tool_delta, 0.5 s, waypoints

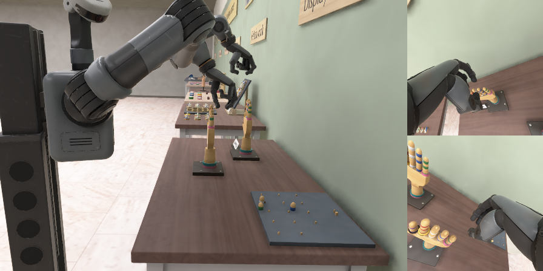R 74 138 1081, -1 100 1, 100 1 -7, 18, tips 16 30 123, 25 64 124, 6 64 125, -13 41 65. L 162 33 1272, 0 100 0, -95 0 -32, 14, tips 17 -25 107, 26 -68 110, 6 -44 75, -13 -40 67. Base. Camera 1156, 1 23 97, 100 -3 0

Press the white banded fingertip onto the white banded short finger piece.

R350577600499500557501t500499501i500500500m500500500r500500502 L499500501500500500499t500500500i500500500m500500500r500500500 B500500500
